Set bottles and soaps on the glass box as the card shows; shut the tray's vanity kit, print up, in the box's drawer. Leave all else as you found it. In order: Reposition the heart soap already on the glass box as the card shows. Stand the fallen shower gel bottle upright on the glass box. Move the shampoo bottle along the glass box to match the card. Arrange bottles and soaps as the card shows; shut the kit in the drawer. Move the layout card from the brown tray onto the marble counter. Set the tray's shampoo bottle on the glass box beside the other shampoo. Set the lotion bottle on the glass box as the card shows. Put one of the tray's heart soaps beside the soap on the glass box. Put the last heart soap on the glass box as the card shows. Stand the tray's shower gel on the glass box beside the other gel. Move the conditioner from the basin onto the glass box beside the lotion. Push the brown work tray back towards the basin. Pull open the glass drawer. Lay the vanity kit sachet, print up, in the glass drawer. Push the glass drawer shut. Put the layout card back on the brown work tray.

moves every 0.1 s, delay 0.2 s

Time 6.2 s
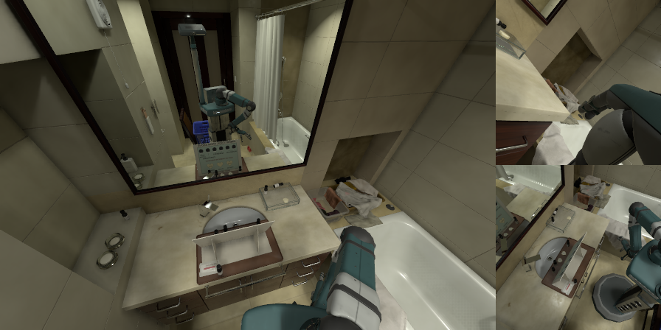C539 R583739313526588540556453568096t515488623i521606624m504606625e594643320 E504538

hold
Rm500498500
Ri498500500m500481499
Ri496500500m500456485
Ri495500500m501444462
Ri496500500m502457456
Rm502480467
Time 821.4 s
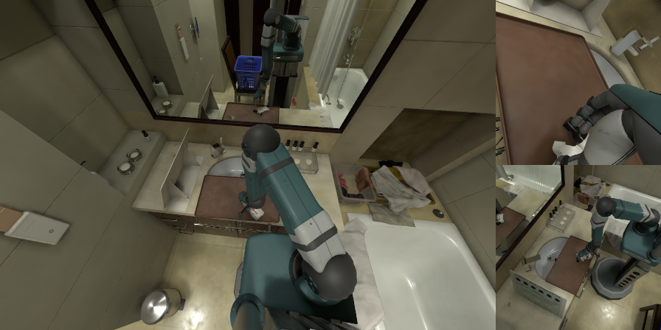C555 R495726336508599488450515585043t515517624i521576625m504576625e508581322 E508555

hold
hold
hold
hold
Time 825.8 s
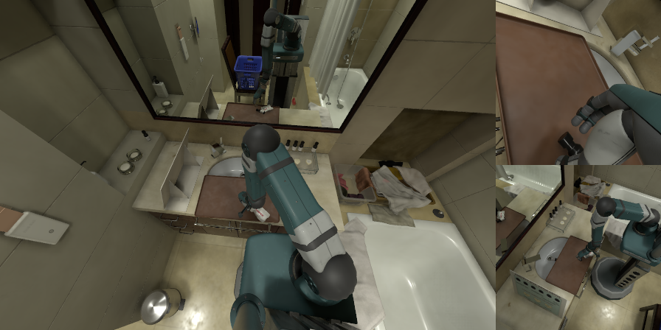C555 R495726336508599488450515585043t515517624i521576625m504576625e508581322 E508555

hold
hold
hold
hold
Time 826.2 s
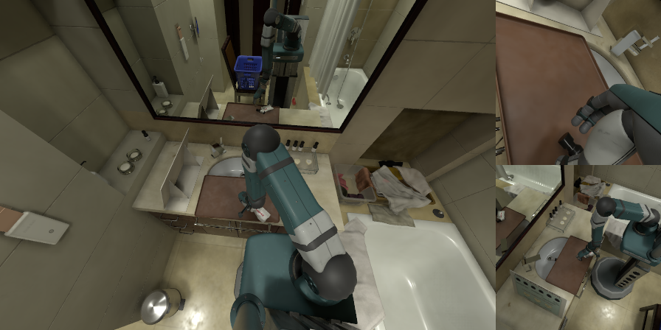C555 R495726336508599488450515585043t515517624i521576625m504576625e508581322 E508555

hold
R508502498501501500500t500507500i500494500m500493500
R516505496502502500500t500504500i500498500m500499500
R527508494503503500500t501516498i499491499m500495499
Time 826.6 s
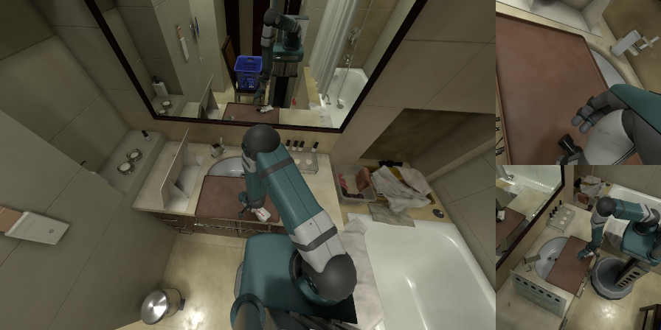C555 R496726336508599488450514586043t515517624i521576625m504576625e508582322 E508555

R536510492505504499500t500504500i500496500m500495500
R540511491506505499500t500503500m500495500
R539511491505506499500t500500501i500498501m500496501
R531509493504505499500t500503500i500498500m500499500
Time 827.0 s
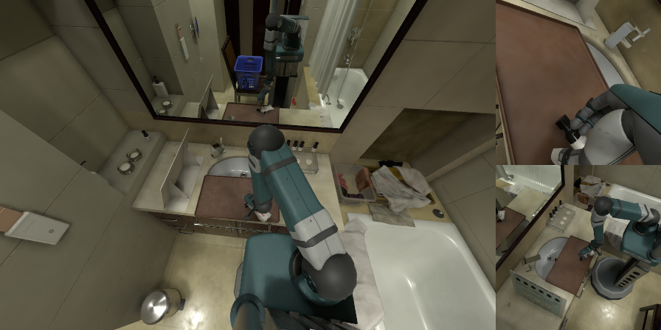C555 R508729333508599493455510589026t515528624i521568625m504570625e515588328 E508555

R522507496503503499500t502519495i499488497m500494498
R512503498t500505499i500496499m500497499
R505501499t501513496i500491498m500494498
R502500500500500500500t499490503i500505502m500501501
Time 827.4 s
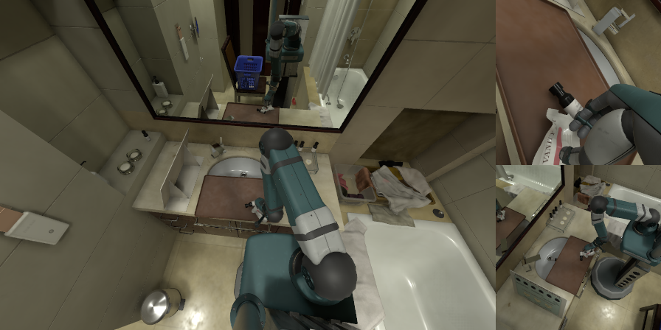C555 R519733331509600498460506592012t516536622i521562624m504565624e521594333 E508555

Rm500502501
hold
hold
hold
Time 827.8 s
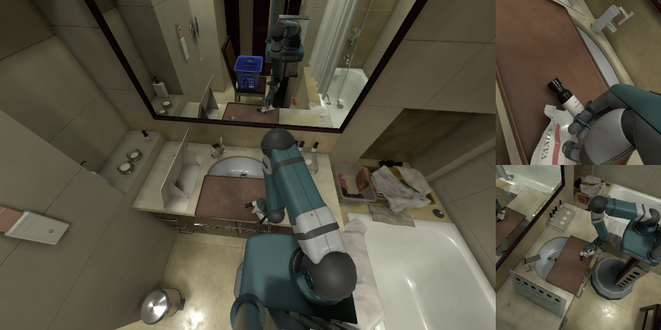C555 R520733331509600498461506592018t515531624i521564625m504565625e522594333 E508555

hold
R500506500500501501500
R501512499
R502514500500501500500
